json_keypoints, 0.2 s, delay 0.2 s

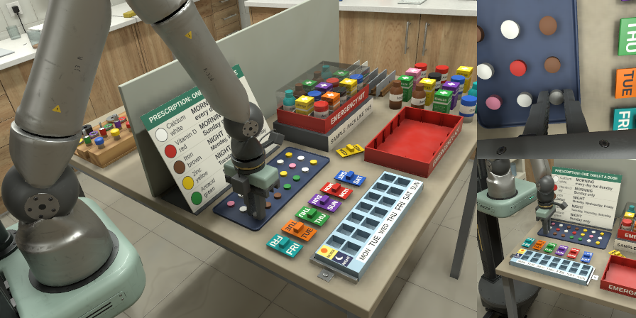R 398 -99 840, 0 0 -100, 20 -98 0, 17. Camera 1 -662 1412, 47 71 -53, 78 -61 -13
{"arm": {"points": [398.3, -99.3, 960.5, 394.8, -81.1, 840.5, 402.0, -117.0, 840.4]}}

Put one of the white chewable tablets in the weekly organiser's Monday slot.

{"arm": {"points": [408.9, -145.6, 995.2, 405.7, -128.2, 875.2, 412.5, -162.5, 875.1]}}
